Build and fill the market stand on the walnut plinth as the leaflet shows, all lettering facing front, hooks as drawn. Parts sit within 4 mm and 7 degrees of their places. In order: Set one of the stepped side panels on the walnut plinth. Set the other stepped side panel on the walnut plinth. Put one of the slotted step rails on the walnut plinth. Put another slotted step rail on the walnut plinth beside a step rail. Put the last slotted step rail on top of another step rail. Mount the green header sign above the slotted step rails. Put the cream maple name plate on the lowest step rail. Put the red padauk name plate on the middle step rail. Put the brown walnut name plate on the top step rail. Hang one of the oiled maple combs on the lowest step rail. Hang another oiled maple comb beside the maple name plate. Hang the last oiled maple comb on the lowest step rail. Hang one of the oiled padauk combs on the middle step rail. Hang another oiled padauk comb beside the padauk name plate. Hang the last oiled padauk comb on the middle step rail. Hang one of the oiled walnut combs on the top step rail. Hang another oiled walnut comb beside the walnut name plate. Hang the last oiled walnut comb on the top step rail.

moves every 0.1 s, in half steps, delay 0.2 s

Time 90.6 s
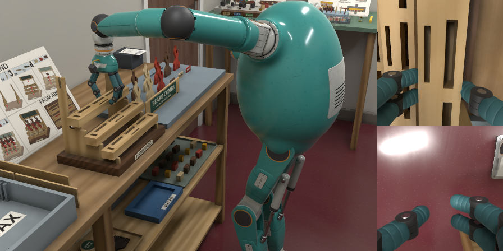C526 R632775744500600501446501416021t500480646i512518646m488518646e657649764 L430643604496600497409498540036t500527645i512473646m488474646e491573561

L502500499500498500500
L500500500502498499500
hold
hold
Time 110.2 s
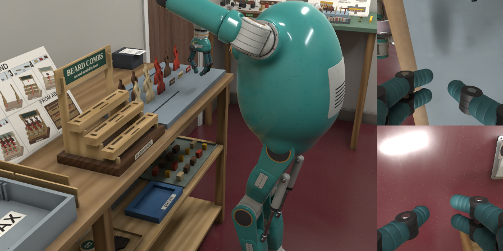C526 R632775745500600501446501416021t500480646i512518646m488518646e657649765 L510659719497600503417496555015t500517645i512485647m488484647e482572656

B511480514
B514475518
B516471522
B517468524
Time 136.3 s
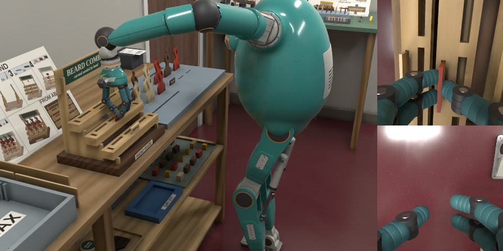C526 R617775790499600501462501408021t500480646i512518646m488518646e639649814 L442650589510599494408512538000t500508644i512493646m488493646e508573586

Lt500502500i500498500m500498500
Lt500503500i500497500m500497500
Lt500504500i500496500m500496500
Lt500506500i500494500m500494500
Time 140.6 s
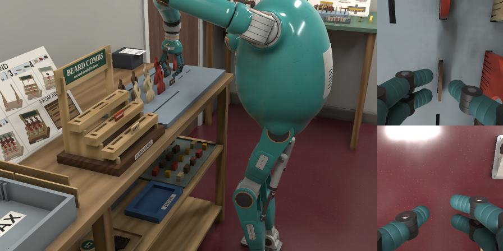C526 R617775790499600501462501408021t500480646i512518646m488518646e639649814 L480664728497600501408497539016t500517645i512485647m488485647e480570661

hold
hold
hold
L501514497
L503526497
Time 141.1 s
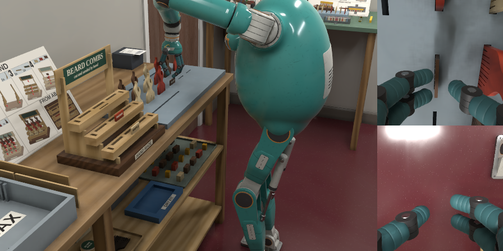C526 R617775790499600501462501408021t500480646i512518646m488518646e639649814 L480665728496600502408496539016t500517645i512485647m488485647e480570662

L504532498
L503526501
L500516500
hold
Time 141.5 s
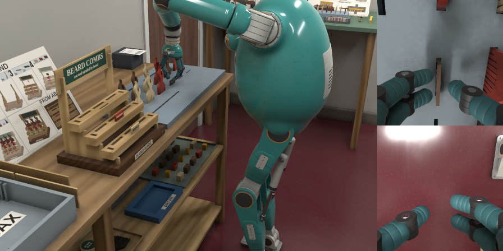C526 R617775790499600501462501408021t500480646i512518646m488518646e639649814 L480670728496600502408496539016t500517645i512485647m488485647e479574663

hold
L500500500t500496500i500505500m500504500
Lt500495500i500506500m500505500
Lt500495500i500506500m500505500
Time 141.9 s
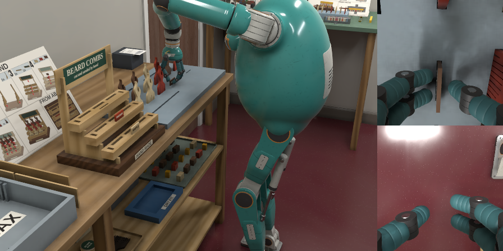C526 R617775790499600501462501408021t500480646i512518646m488518646e639649814 L480671728496600502408496539014t500516645i512485647m488485647e479574663

Lt500495500i500506500m500505500
Lt500495500i500506500m500505500
Lt500495500m500505500
Lt500496498i500505498m500503499
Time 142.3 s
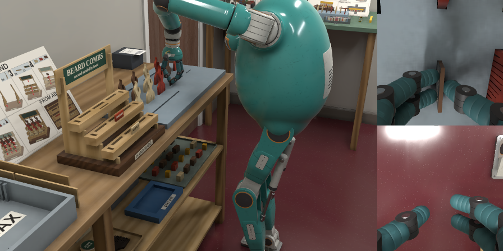C526 R617775790499600501462501408021t500480646i512518646m488518646e639649814 L480671728496600502408496539002t500511646i512492648m488491647e479574663

Lt500488493i500511494m500509495
Lt500480489i500517491m500515492
Lt500478488i500519490m500516492
L500498500m500516492
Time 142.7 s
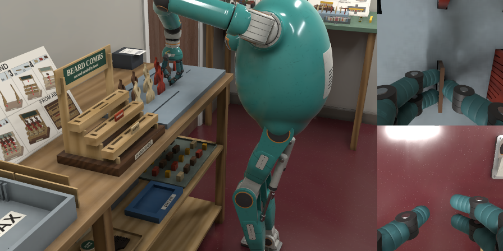C526 R617775790499600501462501408021t500480646i512518646m488518646e639649814 L480671728496600502408496539000t500509645i512493647m488493646e479574663

L500484500i500519490
L498470496e507474491
L500458474501500502500
L502452447
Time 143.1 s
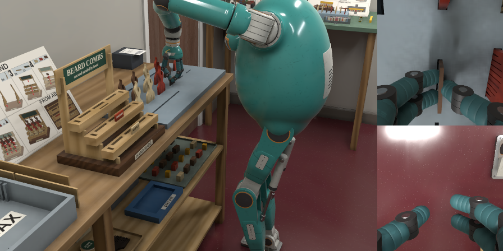C526 R617775790499600501462501408021t500480646i512518646m488518646e639649814 L480668728496600502408496539000t500508645i512493647m488493646e480571662

L503446428499500503500
L502442417
L504440414
L502440415499500503500
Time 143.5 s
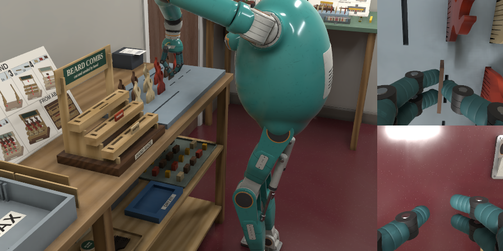C526 R617775790499600501462501408021t500480646i512518646m488518646e639649813 L480656713494600502408494539000t500508645i512493647m488493646e482562646

L499442414
L498444412
L495446409498500501500
L490450409497500503500e549494404
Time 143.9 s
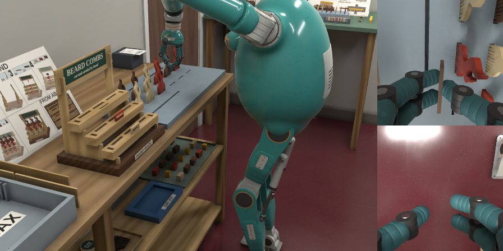C526 R617775790499600501462501408021t500480646i512518646m488518646e639649813 L480643694492600502408492539000t500508645i512493647m488493646e489557624

L486454408497498503500e553500409
L483458407497498503500e555514408
L478460405e554526411
L474464405499500503500e559530422
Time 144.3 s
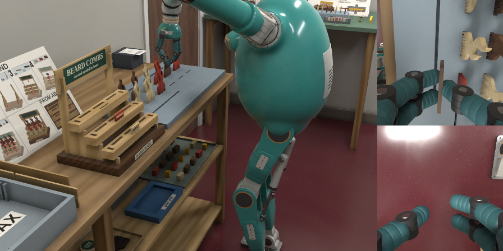C526 R617775790499600501462501408021t500480646i512518646m488518646e639649814 L477633673490599502408490539000t500508645i512493647m488493646e501558602

L472470406498500505500
L469472405
L466478406497498503500
L459484406498498505500
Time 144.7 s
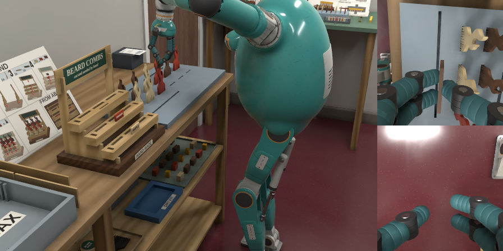C526 R617775790499600501462501408021t500480646i512518646m488518646e639649813 L471626652487599501409487539000t500508645i512493647m488493646e513566586

L455490406
L453496407497500503500
L448504411498500505500
L444510413
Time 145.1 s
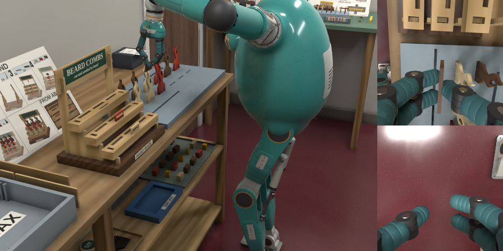C526 R617775790499600501462501408021t500480646i512518646m488518646e639649813 L461623632484599501409485538000t500508645i512493647m488493646e522573578

L441516414500500504500
L437520420498498505500
L436526423498498505500
L435532427
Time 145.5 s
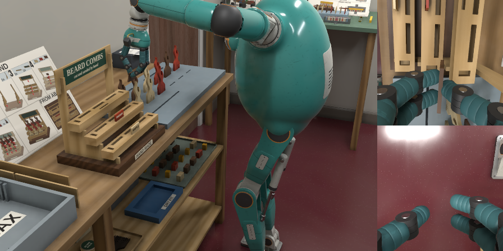C526 R617775790499600501462501408021t500480646i512518646m488518646e639649814 L448626613481598500409483538000t500508645i512493647m488493646e524575576

L438534433500500504500
L441530442498500505500
L456526457
L474522474
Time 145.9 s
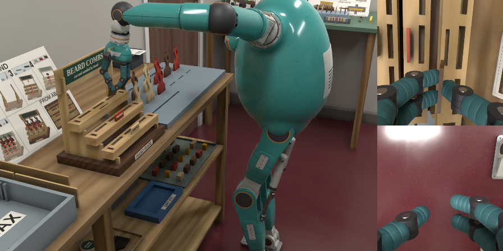C526 R617775790499600501462501408021t500480646i512518646m488518646e639649814 L435633598479598500409481538000t500508645i512493647m488493646e519574579

L489512489
L497504497
L500500500
hold
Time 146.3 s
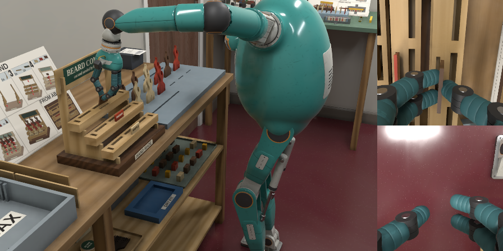C526 R617775790499600501462501408021t500480646i512518646m488518646e639649814 L431636594478598499410480538000t500508645i512493647m488493646e517574580

hold
hold
R496498502 L500500500502498504500
L502502499500498506500
L502504499500498504500
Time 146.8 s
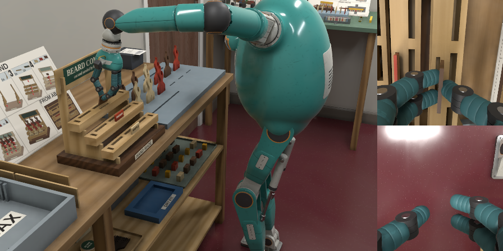C526 R617775790499600501462501408021t500480646i512518646m488518646e639649814 L431636594477597499410479537000t500508645i512493647m488493646e517574580

L500506500502498504500
L502508499501498502500
L506508498
L506508498
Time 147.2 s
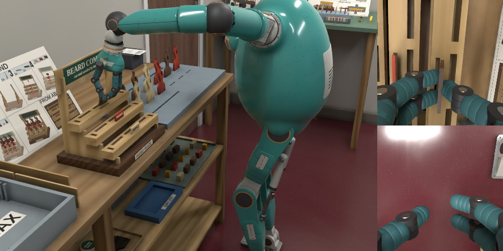C526 R617775790499600501462501408021t500480646i512518646m488518646e638649814 L431637594474597499410476536000t500508645i512493647m488493646e519574579

L504508498
L500504500499500492500
L494502502498502486500
L490504502502502480500
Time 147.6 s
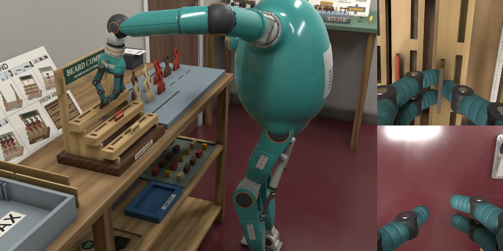C526 R617775790499600501462501408021t500480646i512518646m488518646e638649814 L432639594477597499409479536000t500508645i512493647m488493646e518574579

L491504499509502479500
L495502498507502486500
R498500501501500502500
hold
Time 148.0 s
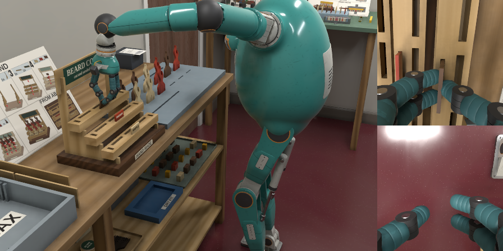C526 R617775790499600501462501408021t500480646i512518646m488518646e638649814 L431640594490599503408489537000t500508645i512493647m488493646e510573584

hold
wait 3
L500502500
hold
hold
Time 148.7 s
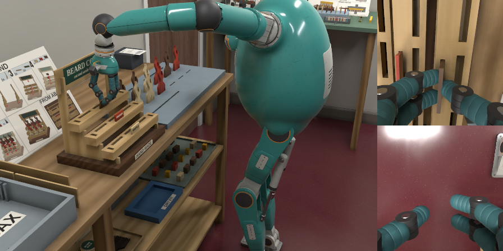C526 R617775790499600501462501408021t500480646i512518646m488518646e639649814 L431640594490599503408490537000t500508645i512493647m488493646e510573585

hold
L498502501499500498500
L496504502498500494500
L494504502499500492500
R500500500 L494504502499500492500
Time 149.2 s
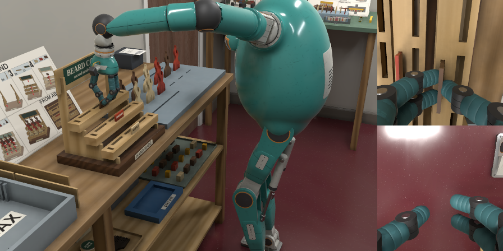C526 R617775790499600501462501408021t500480646i512518646m488518646e639649814 L431640594491600502407491537000t500508645i512493647m488493646e509573586

L496506502497500493500
L496506502498500494500t500485492i500515492m500513494
L496504502498500496500t500495498i500505498m500504498
Lt500501500i500499500m500499500
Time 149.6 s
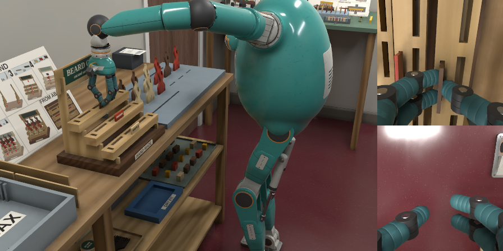C526 R617775790499600501462501408021t500480646i512518646m488518646e639649814 L430641594497600501407497537000t500508645i512493647m488493646e505573589

Lt500502500i500498500m500498500
Lt500503500i500497500m500497500
Lt500504500i500496500m500496500
Lt500506500i500493500m500495500
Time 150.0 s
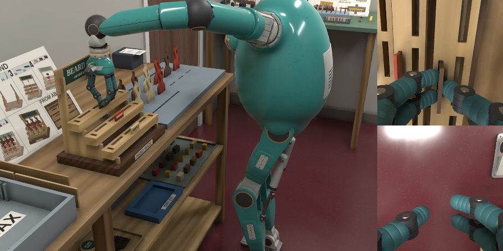C526 R617775790499600501462501408021t500480646i512518646m488518646e639649814 L429641595498600500407498537003t500510645i512491647m488490646e504573589

Lt500504500
Li500497499m500497500
hold
hold
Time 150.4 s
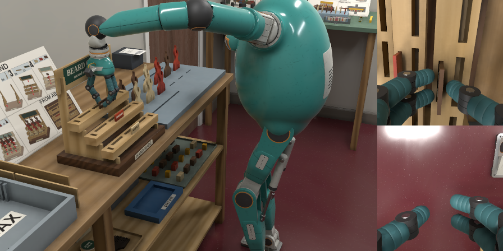C526 R617775790499600501462501408021t500480646i512518646m488518646e639649814 L430642594498600500407498537014t500516645i512485647m488486646e504573589

hold
L502492499502500506500
L502482499505500513500t500502500i500498500m500498500
L505474502508500518500
L513472510510500520500
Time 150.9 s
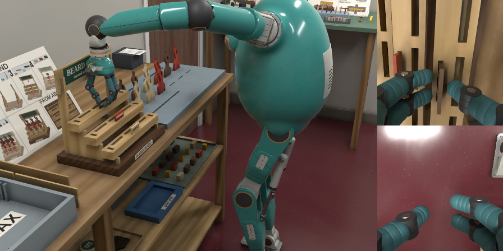C526 R617775790499600501462501408021t500480646i512518646m488518646e639649814 L430640594495600502407495537014t500516645i512485646m488485646e507573587

L532472536
L555472566501500502500
L568474580498502496500
L567476583
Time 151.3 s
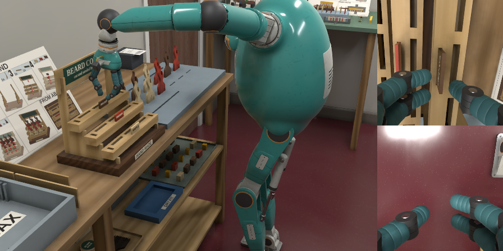C526 R617775790499600502462501408021t500480646i512518646m488518646e639649814 L435634600485599507408483536018t500518645i512483646m488483646e517573580

L560480588498500494500
L548482595
L529490603500500494500
L512498608500502494500
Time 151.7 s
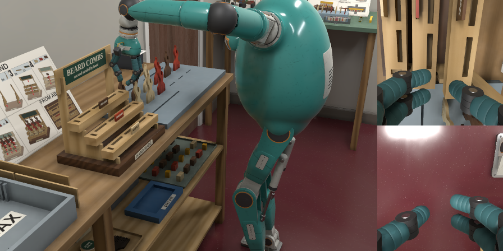C526 R617775790499600501462501408021t500480646i512518646m488518646e639649814 L449629619487599505408486537018t500518645i512483646m488483646e520573579

L497504609500502494500e439468556
L489506609500500496500
L484504608500500496500
L484508608
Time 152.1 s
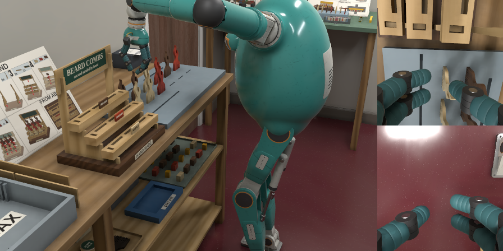C526 R617775790499600501462501408021t500480646i512518646m488518646e639649814 L451629642491599504408490538018t500518645i512483646m488483646e507567590

L487510609498502496500
L491512610498502496500
L497516609500500496500e452486587
L505518606e460488586
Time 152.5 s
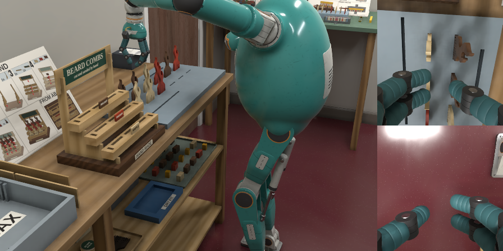C526 R617775790499600501462501408021t500480646i512518646m488518646e639649814 L448631666494600502408494539018t500518645i512483646m488483646e493563607

L513522605499500498500
L519528603498502496500
L519528598498502496500
L520526589
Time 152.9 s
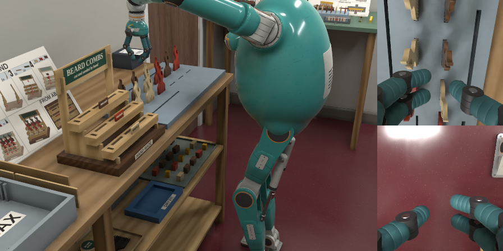C526 R617775790499600501462501408021t500480646i512518646m488518646e639649814 L450635690497600502408496539018t500518645i512483646m488483646e485562627

L516520569499500498500
L510512546
L505506522
hold
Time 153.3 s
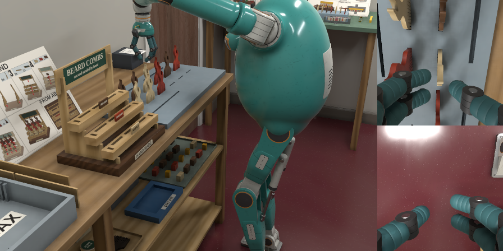C526 R617775790499600501462501408021t500480646i512518646m488518646e639649814 L454640707499600500408499539018t500518645i512483646m488483646e481564641

hold
L501518497
L501540497502500499500e496510502
L500556500
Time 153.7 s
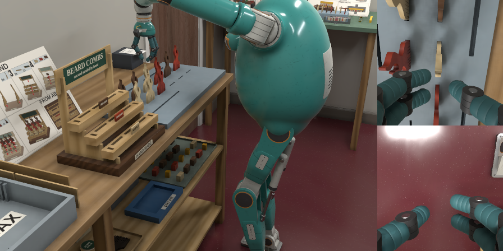C526 R617775790499600501462501408021t500480646i512518646m488518646e639649814 L454641709499600501408499539018t500518645i512483646m488483646e481565641

L501560502
L502558499
L500544500
L500522500
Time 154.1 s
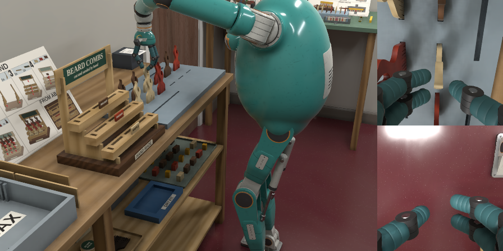C526 R617775790499600501462501408021t500480646i512518646m488518646e639649814 L454653709500600501408499539018t500518645i512483646m488483646e479570643

hold
L500500500
Lt500497500i500503500m500504500
Lt500496500i500504500m500505500
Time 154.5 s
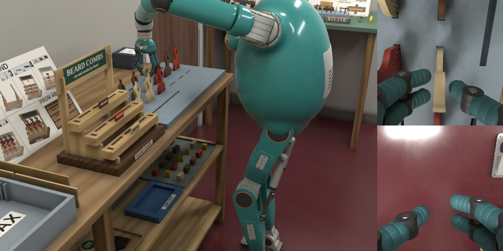C526 R617775790499600501462501408021t500480646i512518646m488518646e639649814 L454657709499600501408499539018t500518645i512483646m488483646e479571643

hold
Lt500496500i500504500m500505500
Lt500496500i500504500m500505500
Li500504500m500505500
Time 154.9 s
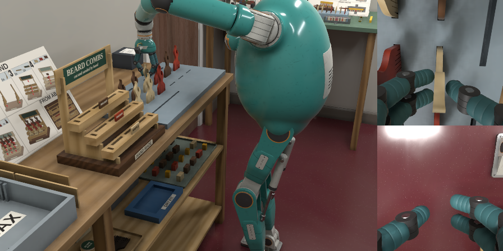C526 R617775790499600501462501408021t500480646i512518646m488518646e639649814 L454657709499600501408499539009t500514645i512487646m488488647e479571643

Lt500501501i500504501m500501500
Lt500497499i500502500m500503499
Lt500488494i500508496m500510495
Lt500479489i500514492m500516492
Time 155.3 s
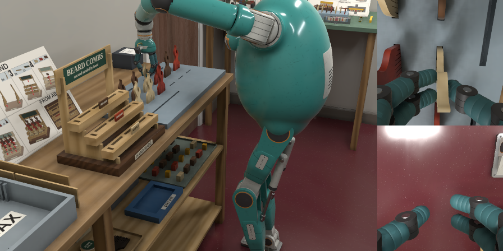C526 R617775790499600501462501408021t500480646i512518646m488518646e639649814 L454657709499600501408499539006t500513646i512490647m488490647e479571643

L500498500t500478488i500516492m500517492
L500484500i500515493
L500468500m500517492
L499452498
